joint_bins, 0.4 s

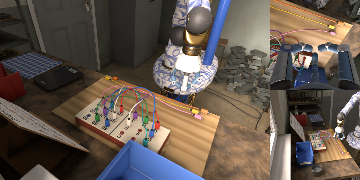R joints -4 10 21 118 -5 53 -49, 402 142 145, 0 -1 -100, 24 97 -1, 17, tips 0 -16 133, 15 9 133, -14 8 132. Torso joints 576. Base. Camera 968 263 521, -71 -41 -58, -52 85 3

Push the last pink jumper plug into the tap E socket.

97 151 133 142 111 93 191 31 128 128 128 128 128 128 128 128 128 128 128 128 128
